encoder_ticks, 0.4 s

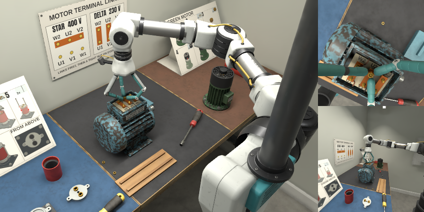R joints 98 32 -89 78 -86 95 -46, 601 -101 186, 0 0 -100, 5 -100 0, 14, tips 0 -13 167, 11 6 167, -11 7 167. Torso joints 333. Base. Camera -134 443 947, 54 -54 -65, -67 -74 5
3166,2408,1030,2933,1064,3123,1520,14,0,-13,167,11,6,167,-11,7,167,333,0,0,2048

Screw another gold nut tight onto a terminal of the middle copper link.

3162,2407,1040,2932,1058,3128,818,14,0,-14,167,12,6,167,-11,7,167,333,0,0,2048
